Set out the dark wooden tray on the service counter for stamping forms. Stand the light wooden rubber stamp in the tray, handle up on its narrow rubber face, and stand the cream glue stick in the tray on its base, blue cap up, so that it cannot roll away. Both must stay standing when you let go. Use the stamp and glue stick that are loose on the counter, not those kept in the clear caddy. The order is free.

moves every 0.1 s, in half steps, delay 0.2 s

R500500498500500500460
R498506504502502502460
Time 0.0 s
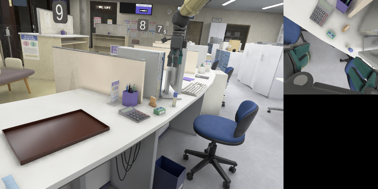C519 R547539491501600499538500593112e601408413

R491518510504506506460
R485538519505512512479
R476558531507518516500
R472572538511522521500
R470578540513522523500
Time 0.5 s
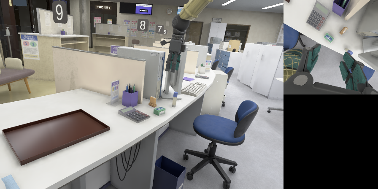C519 R544547496493600503545500589066e600412418

R470580540515524523500
R470580542517524523500
R470582542517524521500
R468584542517524521500
R470584540517522519500
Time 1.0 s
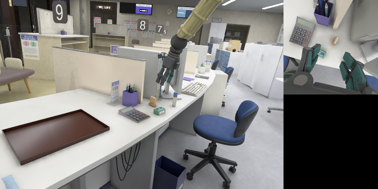C519 R535569507476595520564500577066e596424431

R472582536515520517500
R478568529513514511500
R487548517508508506500
R494526508504504504500
hold
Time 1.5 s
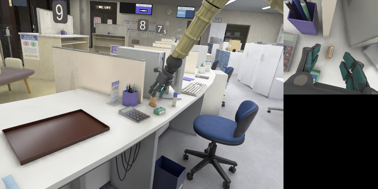C519 R529589516470589534575500566066e589439441

hold
R498498498
hold
hold
R500498498
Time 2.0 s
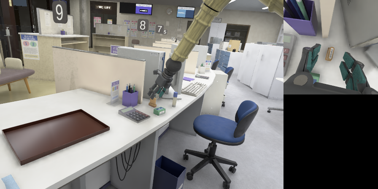C519 R528590516469588535575500566066e589440442

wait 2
R498498500
hold
R498502500
R498512504500496500500
R493522510502494500500
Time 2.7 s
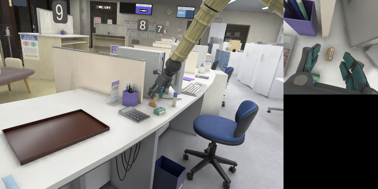C519 R528590516469588535575500566066e589440442

R493532512502494500500
R491534510500496500500
R492526508
R496518504
R498508502
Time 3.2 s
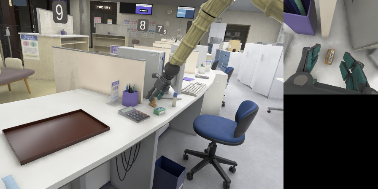C519 R526597519468588534572500569066e588448447

hold
hold
R500498498500500500460
R500498498500500500460
R500500498500500500460
